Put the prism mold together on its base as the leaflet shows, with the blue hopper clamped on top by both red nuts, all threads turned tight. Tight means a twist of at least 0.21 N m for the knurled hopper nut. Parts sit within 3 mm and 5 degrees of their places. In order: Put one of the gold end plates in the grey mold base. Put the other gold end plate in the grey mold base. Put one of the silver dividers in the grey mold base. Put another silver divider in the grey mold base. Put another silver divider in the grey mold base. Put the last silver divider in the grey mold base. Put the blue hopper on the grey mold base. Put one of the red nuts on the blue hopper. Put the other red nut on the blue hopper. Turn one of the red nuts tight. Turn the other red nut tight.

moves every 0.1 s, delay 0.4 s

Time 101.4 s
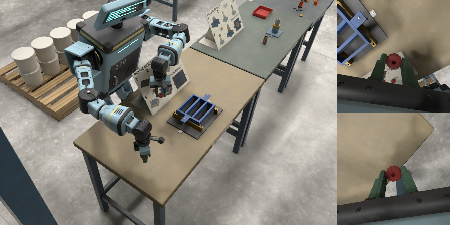C547 R476817469499600499523500403031e410759510 L494802564501600500400501495031e522747635

hold
R507501510500495500500 L514504507500494500500
R514502522500490500500 L528508516500488500500
R522503534500486500500 L540511522500484500500
R526503541500483500500 L545513525500482500500
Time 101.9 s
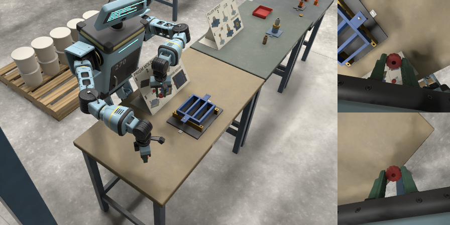C547 R476817469499600500523500403031e410759510 L494802564501600500400501495031e522747635

R527503542500481500500 L546514525500481500500
R527504542501481500500 L546513525500481500500
R527504543501481500500 L547513525500481500500
R527504543500481500500 L547514526500481500500
R527503543500481500500 L546513525500481500500
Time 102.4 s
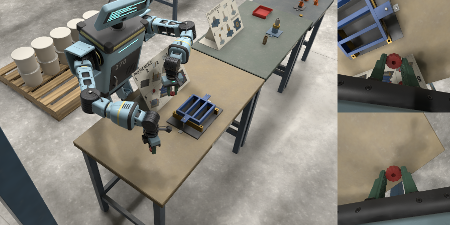C547 R486819485499600499546499411031e412760510 L512808574501600500405501469031e532749646

R527504543500480500500e524498510 L546513525500481500500
R527504543500481500500 L547514525500481500500
R527503543500481500500 L547515525500481499500
R527504543501481500500 L546517525500482499500e506506521
R527504542501481500500 L543520523500483500500
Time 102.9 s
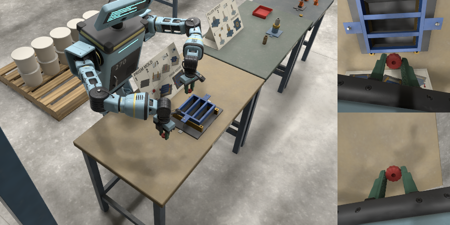C547 R500821509499600499575500434031e421760514 L538815588500600500422500437031e541753663

R527504542500481500500 L534523518500486500500
R526505543500481499500 L523525513500490499500
R526508543500481499500 L511516506500495499500
R525512540500482500500 L503505502
R520517531499486500500
